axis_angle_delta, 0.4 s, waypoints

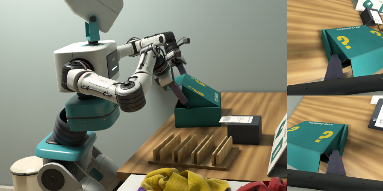R 432 -50 117, 41 38 -83, 14 -92 -36, 0. L 442 217 118, 38 -42 -82, -21 -91 36, 0. Base. Camera 559 -1783 552, -16 96 -23, 99 14 -8

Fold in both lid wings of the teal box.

right position: -0.3 -2.5 4.2; rotation: -0.29 0.13 0.95 7.3
left position: 0.1 2.6 0.6; rotation: 0.25 -0.01 -0.97 9.8
base: 0.0 0.0 0.0
